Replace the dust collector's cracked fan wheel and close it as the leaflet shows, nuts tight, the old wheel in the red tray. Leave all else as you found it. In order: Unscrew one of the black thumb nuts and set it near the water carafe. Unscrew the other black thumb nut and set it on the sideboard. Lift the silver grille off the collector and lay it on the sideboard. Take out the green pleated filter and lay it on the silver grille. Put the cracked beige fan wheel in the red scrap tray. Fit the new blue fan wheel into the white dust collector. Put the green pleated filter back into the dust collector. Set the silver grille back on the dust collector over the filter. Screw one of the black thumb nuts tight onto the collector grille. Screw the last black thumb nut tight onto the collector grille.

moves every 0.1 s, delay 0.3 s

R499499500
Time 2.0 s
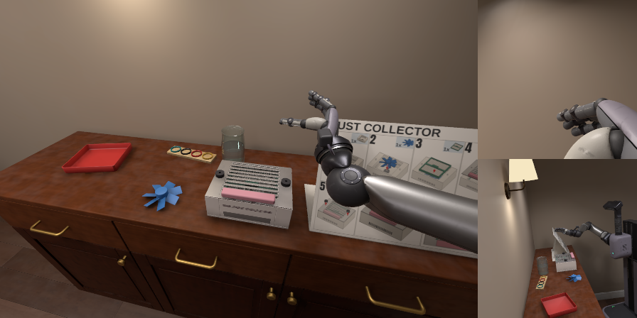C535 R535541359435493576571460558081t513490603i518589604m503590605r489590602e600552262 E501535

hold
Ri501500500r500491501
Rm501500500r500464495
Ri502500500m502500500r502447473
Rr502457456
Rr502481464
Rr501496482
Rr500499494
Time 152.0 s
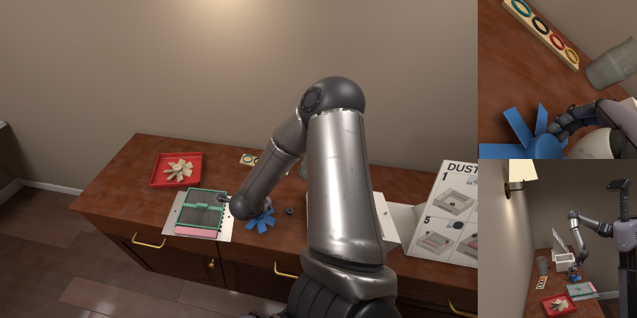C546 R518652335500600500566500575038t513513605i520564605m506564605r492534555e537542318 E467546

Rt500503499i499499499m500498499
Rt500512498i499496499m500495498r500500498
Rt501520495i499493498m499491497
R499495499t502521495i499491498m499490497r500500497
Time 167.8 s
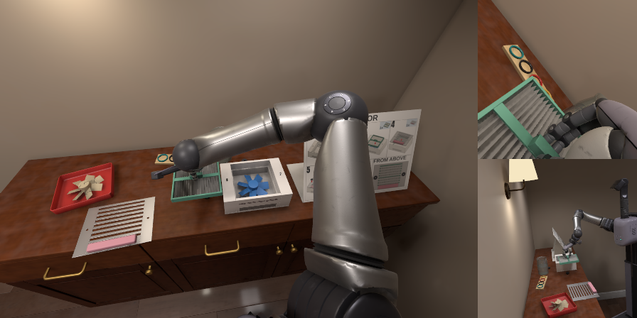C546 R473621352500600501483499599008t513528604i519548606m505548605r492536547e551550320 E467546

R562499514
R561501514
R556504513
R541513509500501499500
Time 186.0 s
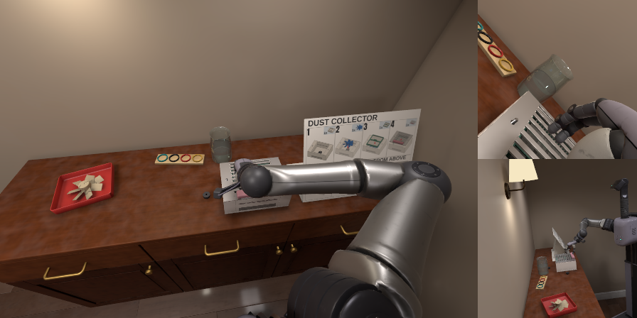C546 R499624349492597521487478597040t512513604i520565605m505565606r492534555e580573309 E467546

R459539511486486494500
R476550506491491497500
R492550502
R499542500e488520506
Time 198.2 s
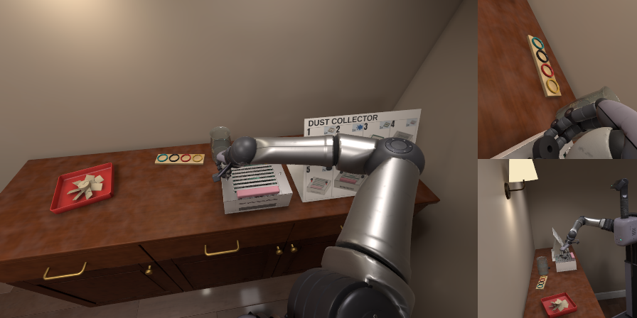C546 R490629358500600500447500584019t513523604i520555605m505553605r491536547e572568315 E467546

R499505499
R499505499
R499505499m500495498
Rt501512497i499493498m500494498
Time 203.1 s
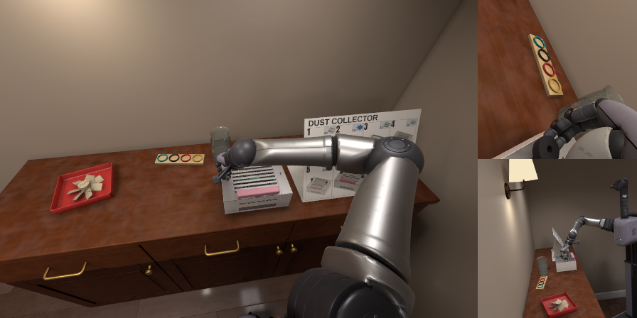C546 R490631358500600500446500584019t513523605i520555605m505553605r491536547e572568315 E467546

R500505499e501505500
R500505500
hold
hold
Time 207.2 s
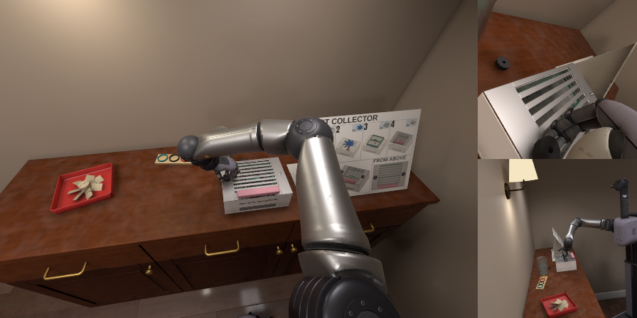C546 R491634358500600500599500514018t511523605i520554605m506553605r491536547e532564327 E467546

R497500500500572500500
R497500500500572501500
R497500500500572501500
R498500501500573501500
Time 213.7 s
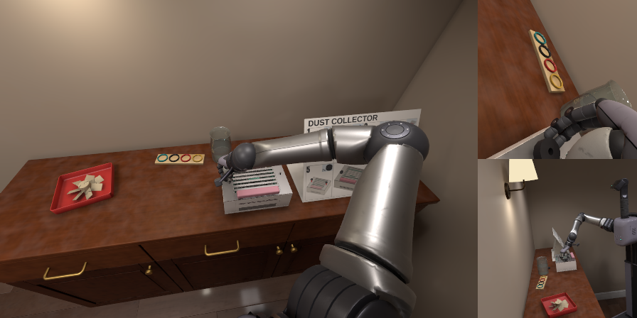C546 R491633359500600500447500585023t512520605i520555605m506555606r492534555e568559315 E467546

R500500499500546499500t501511498i499497499m500494498r500501498
R499500499500562500500t501509498r500500497e454488518
R498499499501569500500t502509498i499495498
R499499500501571500500t502510498i499494498m500494498r500500498
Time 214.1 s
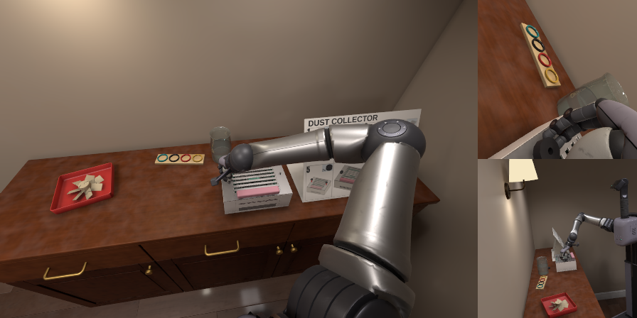C546 R491634358500600499469501595021t512521604i520555606m505554605r492534555e564557317 E467546

R499499499501572500500t503512497r500500498
R499499499501572500500t503514496i499494498m500493497r500500498
R498499499500573500500t503516495i499493498r500500498
R498499500500572500500t503516495m499492497r500500498
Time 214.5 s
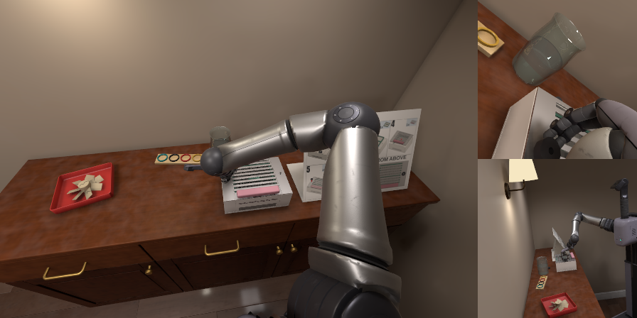C546 R491633359500600500541500591020t511521604i520554605m505553605r492534552e550554322 E467546

R498499500500572500500r500501498
R498499500500572500500t504516496
R498499499500572500500
R499499500500572501500t505515496r500501499
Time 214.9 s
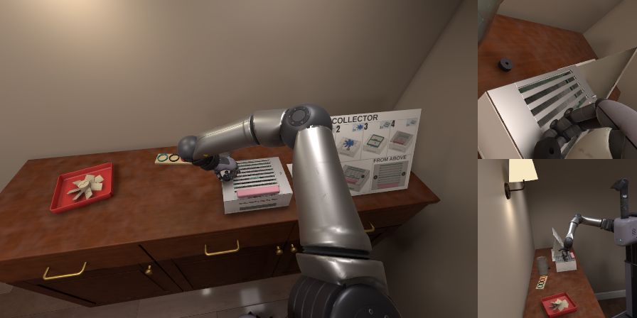C546 R491633359500600500599500517019t511523604i520554605m505554605r492534549e529558325 E467546

R499499500500572501500
R499499500500573501500
R499499500500573501500
R499499500500573501500
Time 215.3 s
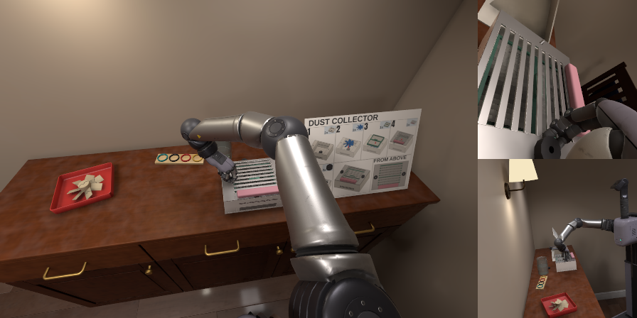C546 R491633358500600500577500436019t512523604i520555605m505554605r492535548e524566326 E467546

R500499500500572501500
R500499500500572501500t501515496i498491497r500501499
R500499500500573501500
R500499500500573501500
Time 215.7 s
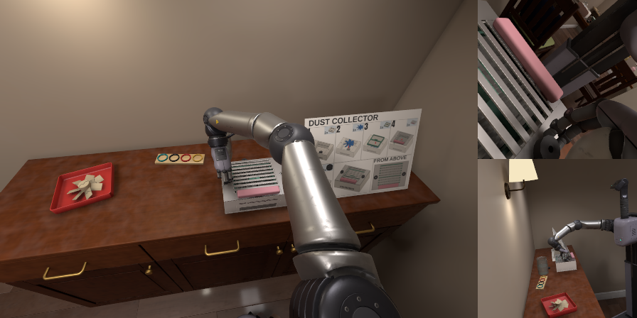C546 R491634358500600500511500401019t513523604i520555605m505553605r492536547e529569327 E467546

R500499500500573501500
R500499500501573501500
R500499500501572501500e555494475
R499499500501565502500
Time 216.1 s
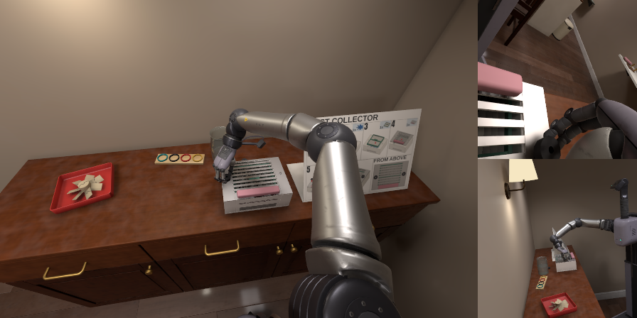C546 R491634358501600500432501427019t512523604i520554605m505553605r492537547e547567325 E467546

R499499500501556502500
R499499499501548502500
R499499499500535502500e500474492
hold
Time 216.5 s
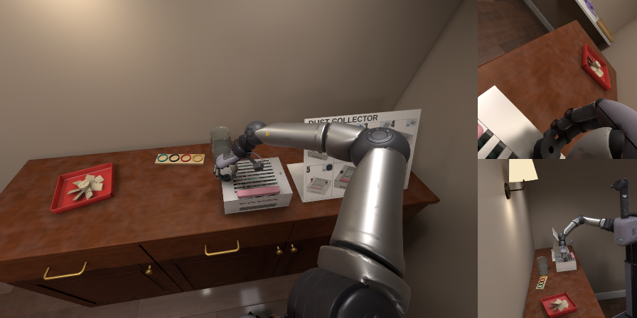C546 R491634359501600500400501509018t512523604i520554605m505553605r492537546e568563317 E467546

hold
Rt502512497i499494499m500494498
Rt502510497m500495498
hold
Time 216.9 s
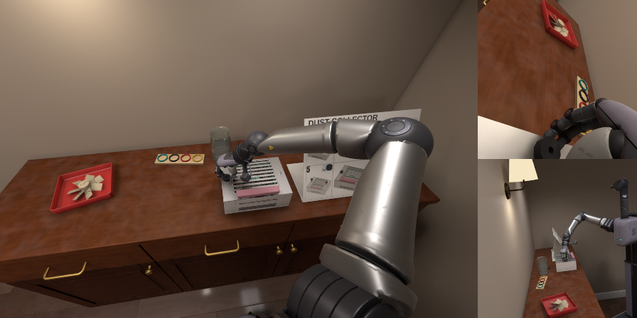C546 R491634358500600500408500538019t512523604i520554605m505553605r492537546e568557314 E467546

R499499499
Rt501507499i500496499m500497499
Rt500502500i500499500m500499500
R499499499500497500500t500499500i500501500m500501500
R499499499500494500500t500498500i500503500m500503500
R499499499500487500500t500497500i500504500m500504500
R500499499500474499500t500495500i500506500m500507500r500500501
R500499500501461499500t501496500i500506500m500507500r500499504
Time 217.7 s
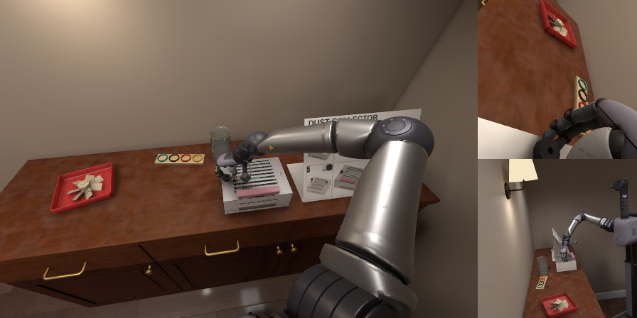C546 R491634358500600500407500537022t512520604i520555606m505554605r492537546e569558314 E467546

R500500500500449500500t501498500r500497505
R499499500500440501500r500498506
R498499499500433501500m501500500
R498499499500430501500r500500503
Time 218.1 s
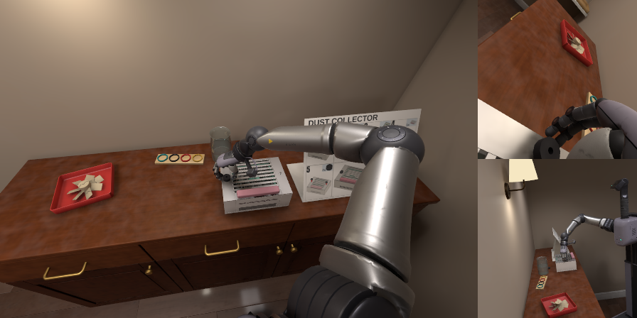C546 R491634358501600500401501512032t512516604i520561606m505561605r492536548e568563316 E467546

R498499498500428500500r500500502
R499499498500428500500
R499499498500428500500
R500499499500429499500
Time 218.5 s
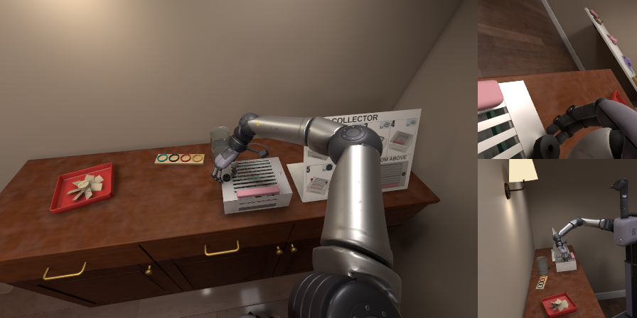C546 R491634359500600501420501440034t513516604i520563606m505562605r492534554e555567323 E467546

R500499499500429499500
R500499499501429499500
R501499499501429499500
R501498499502429499500
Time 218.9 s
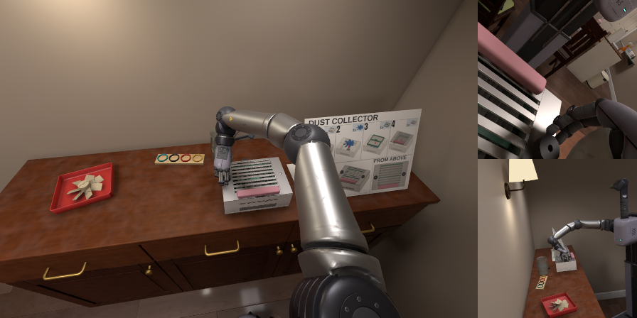C546 R491634358499600500504500400034t513516604i520563606m506562605r492534555e530570327 E467546

R501498500502429499500
R500498500501429499500
R500499499501429499500
R500499499500429499500
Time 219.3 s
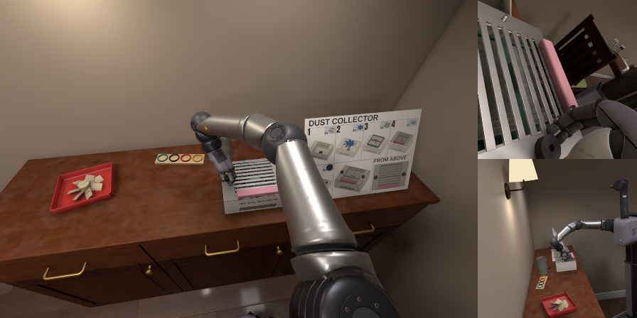C546 R491634358499600500571500430034t513516604i520563606m506562605r492534555e525567326 E467546

R500499498500429500500
R500498499500429500500
R500498498500429500500
R499499498500430500500
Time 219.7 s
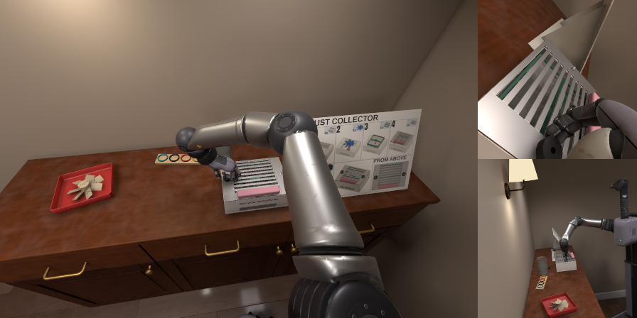C546 R491634359500600500600500508034t513516604i520563606m506562605r492534555e529560325 E467546

R499499498500430500500
R499499498500430500500
R499499498501429500500e562513482
R500499498501429500500
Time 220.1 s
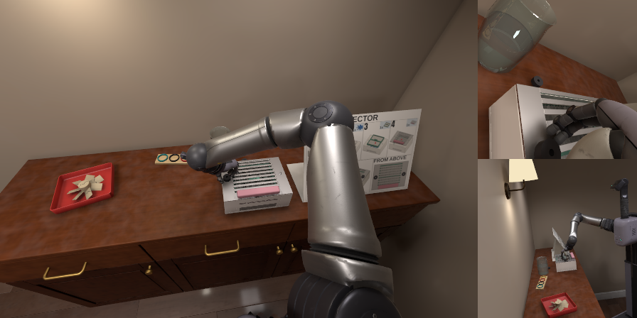C546 R491634359500600500559500581034t513516604i520563606m506562605r492534555e543554323 E467546

R500499499501440500500
R500499500501463501500
R499499501501484501500
hold
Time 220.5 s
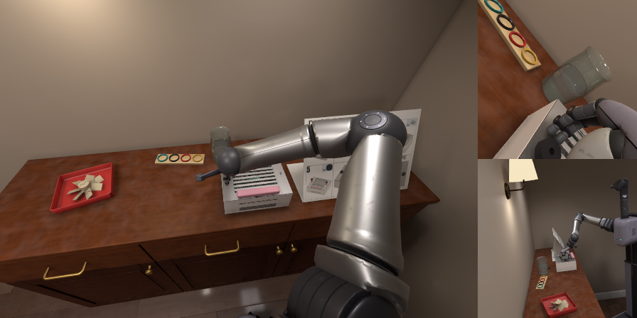C546 R491634358500600499477501597034t513516604i520563606m506562605r492534555e563557318 E467546

hold
hold
Rt500505500i500494500m500495500
R500500499499501499500
